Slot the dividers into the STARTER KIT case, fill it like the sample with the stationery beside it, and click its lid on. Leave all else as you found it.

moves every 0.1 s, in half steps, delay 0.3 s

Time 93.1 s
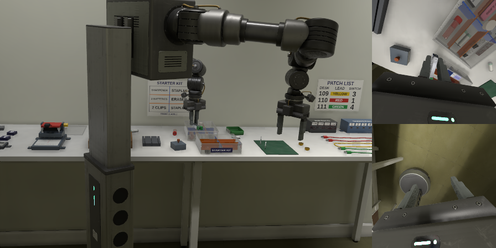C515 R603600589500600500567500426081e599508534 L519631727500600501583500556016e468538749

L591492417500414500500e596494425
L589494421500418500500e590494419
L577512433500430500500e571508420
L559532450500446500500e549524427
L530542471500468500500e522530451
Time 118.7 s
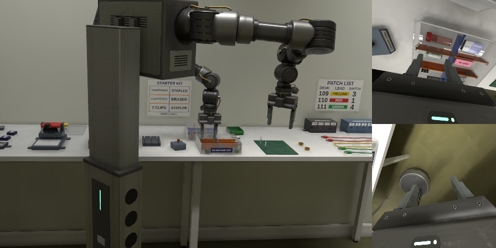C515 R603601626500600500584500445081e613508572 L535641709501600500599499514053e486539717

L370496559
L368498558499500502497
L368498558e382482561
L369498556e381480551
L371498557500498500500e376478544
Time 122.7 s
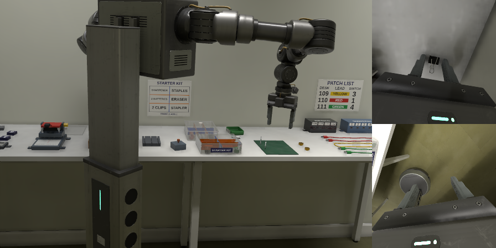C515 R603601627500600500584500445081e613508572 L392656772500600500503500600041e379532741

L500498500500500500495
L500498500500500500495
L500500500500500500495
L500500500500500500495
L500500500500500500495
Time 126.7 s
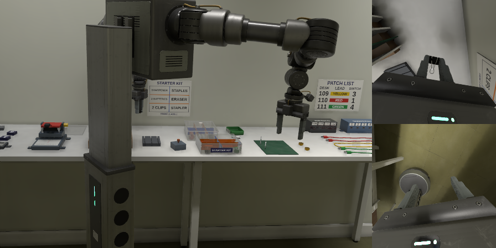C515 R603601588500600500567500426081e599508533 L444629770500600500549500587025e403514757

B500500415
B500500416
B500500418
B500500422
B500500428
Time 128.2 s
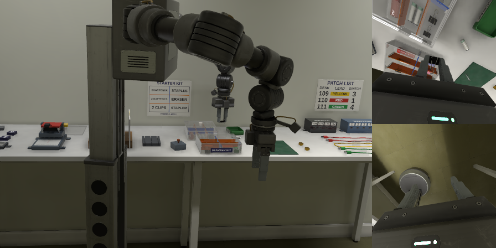C515 R557601496500600500502500400081e517508457 L555629738500600500594500534025e516514755

hold
hold
L495500488500502500500
L491502475500504500500
L483506452500506500500
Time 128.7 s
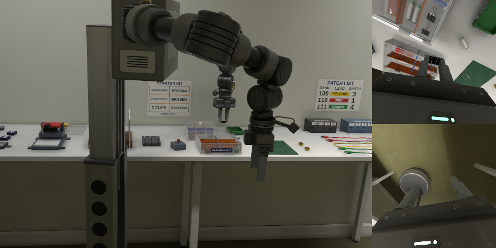C515 R556601496500600500501500400081e517508457 L556629738500600500594500533025e517514755

L477508429500510500500
L468510403500514500500
L463512389500516500500
L458514381500516500500e550526470
L459516382499516502500
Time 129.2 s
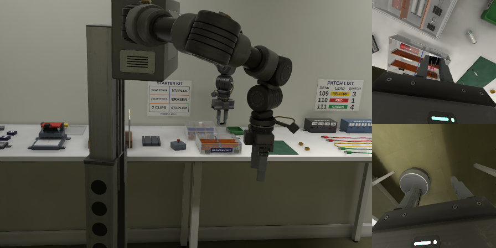C515 R556601496500600500501500400081e517508457 L553630729500600500595500530025e518516754

L465520397499514502500
L472526421499510502500
L484528455500506500500
L493526483
L498518499
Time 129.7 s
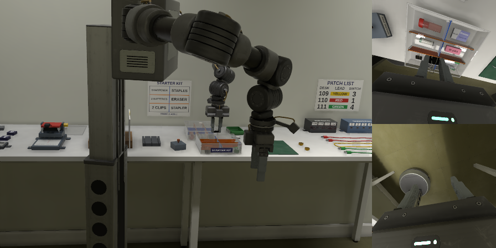C515 R556601496500600500501500400081e517508457 L544634702500600500599500517025e530523747

hold
hold
hold
hold
L500506500
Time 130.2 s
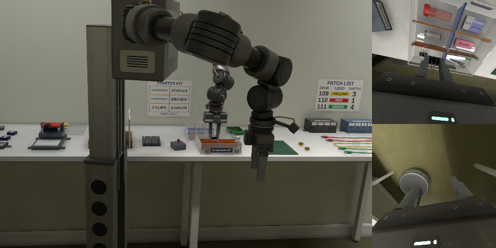C515 R556601496500600500501500400081e517508457 L541639696500600500599500514025e534528743

L499512502
L499522502
L502528501498500499500
L502536501
L500538500
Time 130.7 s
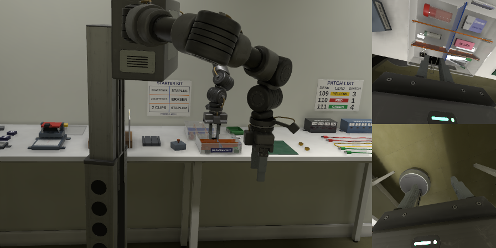C515 R556601496500600500501500400081e517508457 L541640696500600500599500514025e534529743

L500540500
L500540500e510524482
L500538500
L500530500
L500516500
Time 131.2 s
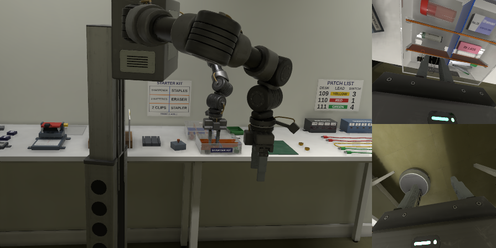C515 R556601496500600500501500400081e517508457 L542648696500600500599500514025e534534740

L500506500500500500510
L500500500500500500503
hold
hold
hold
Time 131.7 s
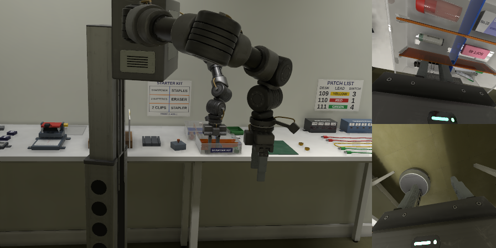C515 R556601496500600500501500400081e517508457 L542654696500600500599500514025e535537738

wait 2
L498488499
L498472499
L500446500
L503426504500500500504
L514418521500504500500
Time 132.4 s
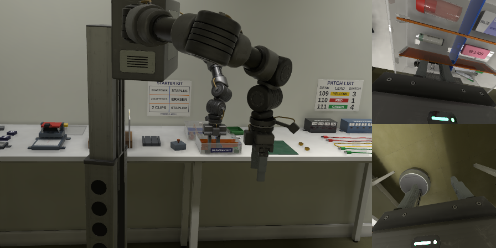C515 R556601496500600500501500400081e517508457 L542654696500600500599500514028e535537738

L524426543500510500509
L544454574500516500500e474446531
L558482598500522500507
L569500612502524501500
L569502615500524500507
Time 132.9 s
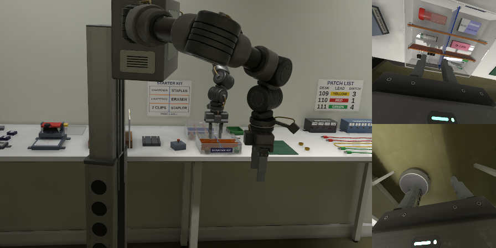C515 R556601496500600500501500400081e517508457 L544637700500600500599500511038e531526745

L570502613500524500500
L568500614501524498507
L567500611501526498500
L565500611501526498505e529498484
L560500599502522501500e536504476
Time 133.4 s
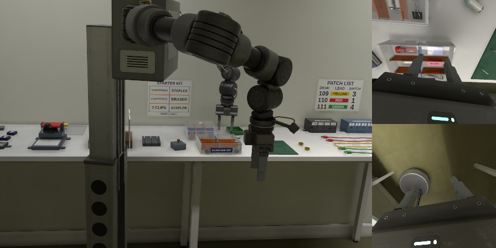C515 R556601496500600500501500400081e517508457 L559635726500600499600500492053e526519750

L553500583503518499500e536510476
L536502559502512501500
L522500539501508498500
L511498517
L501500507501502498503
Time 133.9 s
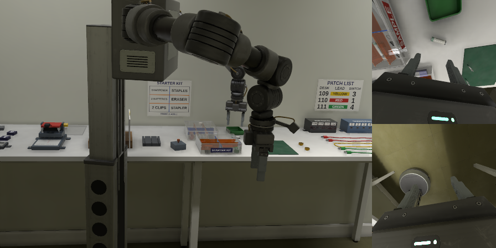C515 R556601496500600500501500400081e517508457 L575635751500600499596500473065e532520746

L500500500
hold
hold
hold
hold
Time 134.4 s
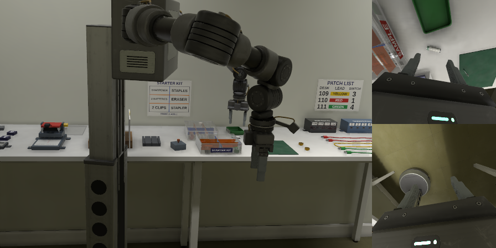C515 R556601496500600500501500400081e517508457 L578635756500600500595500469068e535521744

L499514502
L498530504499498502500
L499550506
L501562507502496501500
L500568504
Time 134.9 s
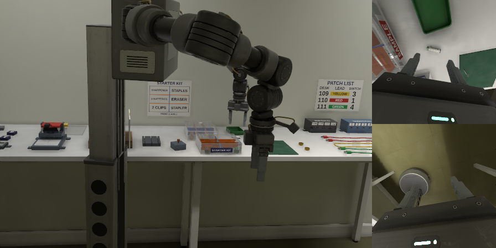C515 R556601496500600500501500400081e517508457 L578637756501600500595499469068e535522744

L499562502
L497550501
L498538499
L500520500
L500508500
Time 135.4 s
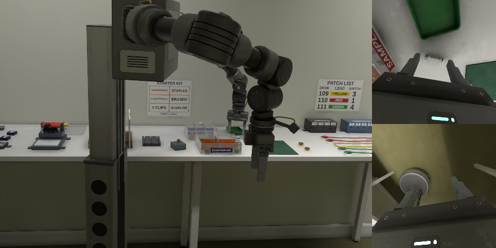C515 R556601496500600500501500400081e517508457 L578652757500600500596501471068e539535736

hold
L500500500500500500495
hold
L500500500500500500495
L500500500500500500495
hold
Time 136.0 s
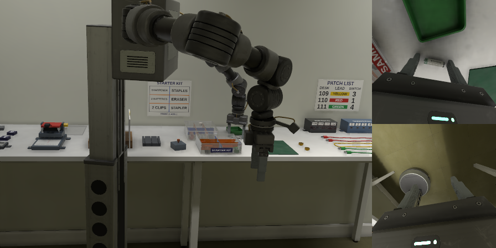C515 R556601496500600500501500400081e517508457 L578656757500600500596500471068e539540733

hold
L500500500500500500495
hold
L500500500500500500495
hold
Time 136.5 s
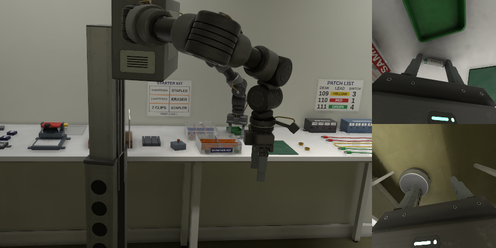C515 R556601496500600500501500400081e517508457 L578656757500600500596500471057e540540733

L500498500500500500495
hold
L500500500500500500495
hold
L498500499
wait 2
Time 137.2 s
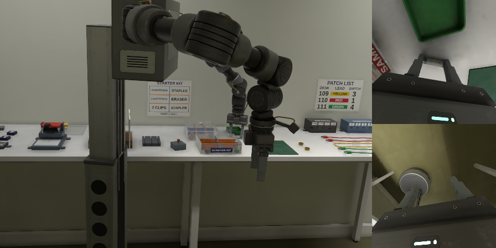C515 R556601496500600500501500400081e517508457 L578656757500600500596500471050e540540733

L500500500500500500504
L500492500
L500482500
L498460499
L494436494
L483420477498494499500
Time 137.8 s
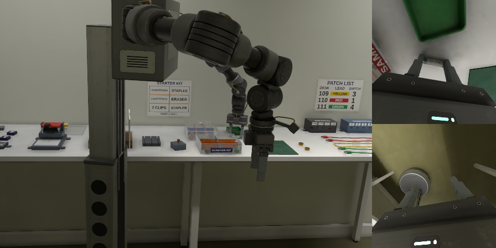C515 R556601496500600500501500400081e517508457 L577655757500600500596500471049e539540733

L466418454498488499500
L446434427499484502500e444430554
L431458410499480502500e450454541
L423478399499478502500e457474529
L420486395499476502500
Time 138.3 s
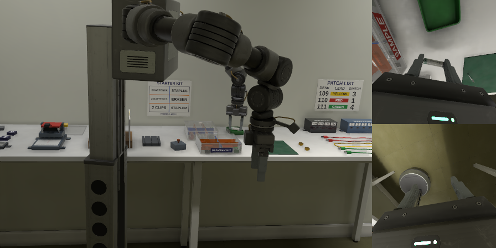C515 R556601496500600500501500400081e517508457 L574641753500600500597500474049e533524745

L423488394497476501500
L420490395497476501500
L419488394498476499500
L420486395500476500500
L428498406499478502500e521518486
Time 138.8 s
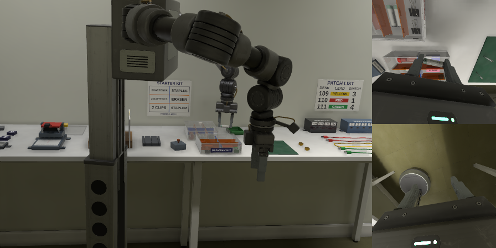C515 R556601496500600500501500400081e517508457 L556634730500600501600500493049e522518752

L444520427499482502500
L466536454499488502500
L484538480
L496528495
hold
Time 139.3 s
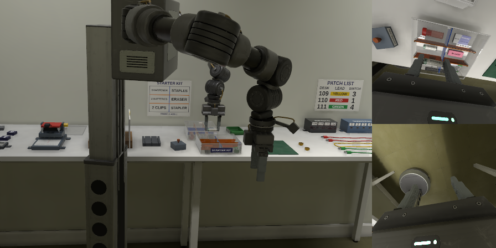C515 R556601496500600500501500400081e517508457 L539633706500600500599500512049e524521750

hold
hold
hold
hold
hold
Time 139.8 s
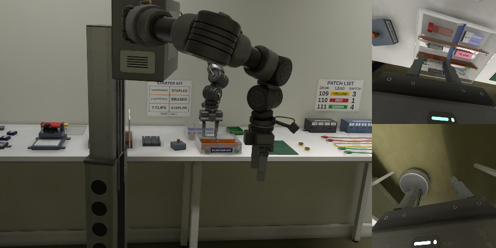C515 R556601496500600500501500400081e517508457 L537639703500600500599500514049e526525748

L500506500
L500514500
L500522500
L501528498
L501534498
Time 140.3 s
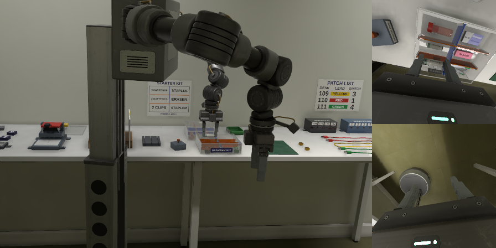C515 R556601496500600500501500400081e517508457 L537639703500600500599500514049e526526748

L500538500
L499542502
L500540500
L500536500
L500528500
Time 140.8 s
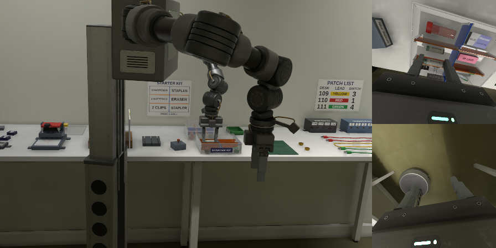C515 R556601496500600500501500400081e517508457 L537647703500600500599500514049e528530746

L500518500
L500506500500500500510
L500500500499500497504
Le505494498
L498500499500500500500
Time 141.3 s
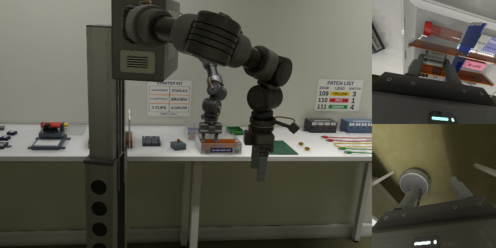C515 R556601496500600500501500400081e517508457 L537655704500600500599500514049e529535743

hold
hold
hold
hold
hold
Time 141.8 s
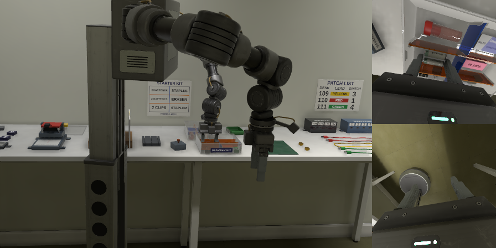C515 R556601496500600500501500400081e517508457 L537654703500600500599500514053e530535743

hold
L500488500
L500474500
L500448500
L501426503
L512412516500498500500
L526412532500496500496
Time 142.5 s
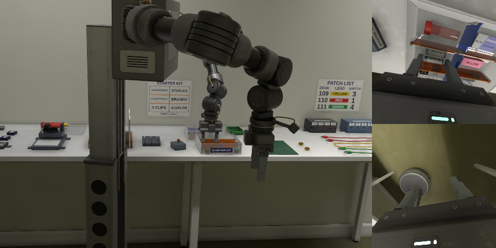C515 R556601496500600500501500400081e517508457 L537651703500600500599500514053e530533743

L547430560500494500500
L565450581500492500494
L575464596502490501500
L575466596500490500500
L567468586500492500500
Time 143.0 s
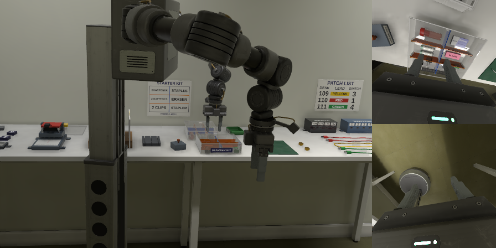C515 R556601496500600500501500400081e517508457 L543632711501600500599500517047e523521751

L557472572500494500500
L541480550500496500500
L526488532502496501497
L512496516
Le505494498
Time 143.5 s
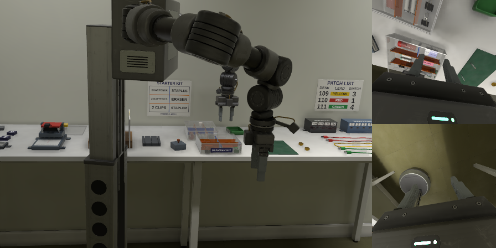C515 R556601496500600500501500400081e517508457 L560624732500600499597500524047e519514754

hold
hold
hold
hold
hold
